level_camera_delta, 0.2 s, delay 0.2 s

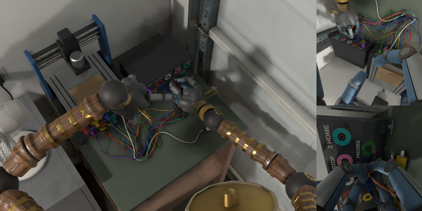R 35 1436 943, -52 27 81, -47 70 -54, 7, tips 0 -11 178, 12 -4 178, 2 16 178, -13 1 177. L -110 1153 687, 14 88 45, 5 44 -89, 32, tips 0 26 163, 146 0 158, 0 -26 163, -146 0 157. Base. Camera 2301, -3 87 50, 100 3 0

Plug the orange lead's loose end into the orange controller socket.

R492504513500496505493t500522486i471504478m498467478r529499479 L500501503500500500501t500500500i500500499m500499500r500500500 B500500500
